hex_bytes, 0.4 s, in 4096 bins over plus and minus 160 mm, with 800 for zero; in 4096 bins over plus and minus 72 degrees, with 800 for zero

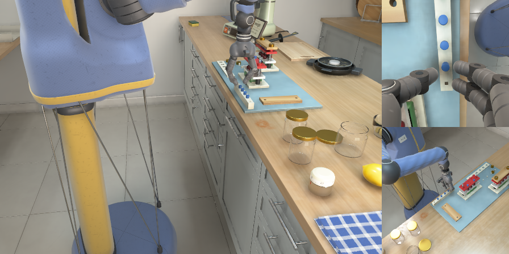R 222 521 1379, 0 100 1, -100 0 -4, 22, tips 0 -23 176, 15 21 178, -15 21 178. Base. Camera 1518, 0 48 87, 100 0 0

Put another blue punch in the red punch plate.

8148038B2800800800DBA800800800800800800800800800800800800
